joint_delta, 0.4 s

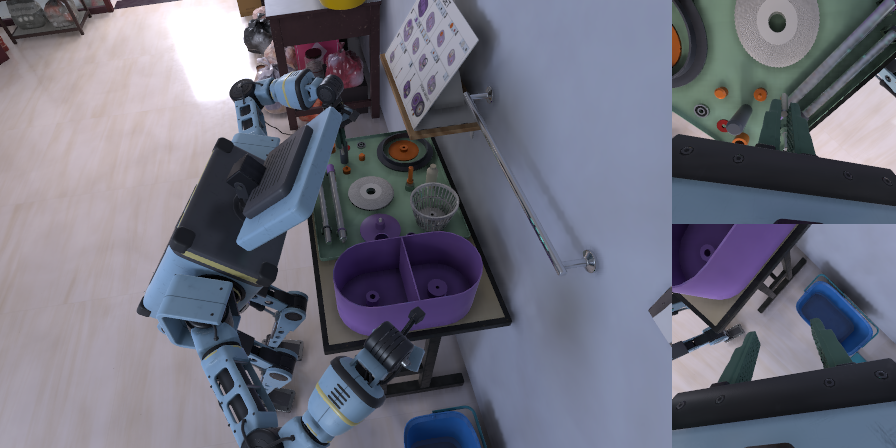R joints 117 55 -57 103 101 -97 -21, 523 -257 968, 12 35 -93, 95 -32 0, 60. L joints 118 117 -67 129 107 -94 -30, 278 502 918, 11 -9 -99, -69 -73 -1, 9. Torso joints 297. Base. Camera 511 -683 1959, -15 62 -77, 99 14 -7

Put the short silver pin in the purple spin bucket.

R499500500500500501499500 L474337576515502500674491 B500500500
